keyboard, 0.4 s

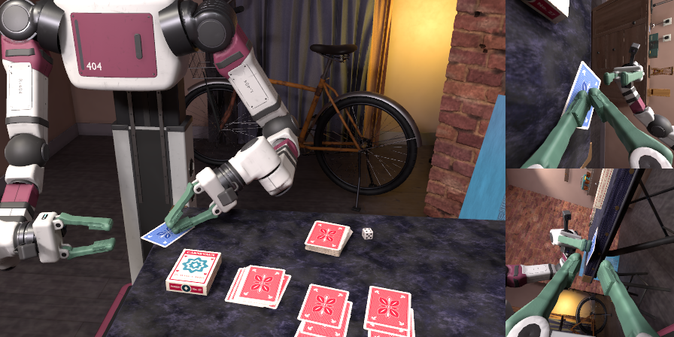R -279 474 771, 100 0 8, 0 100 0, 26. L -153 464 795, -78 54 -32, -50 -84 -20, 0. Camera 481, 0 40 92, 100 0 0

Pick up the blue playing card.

R> d40 f4 w1 q2 L> d12 r13 w5 z5
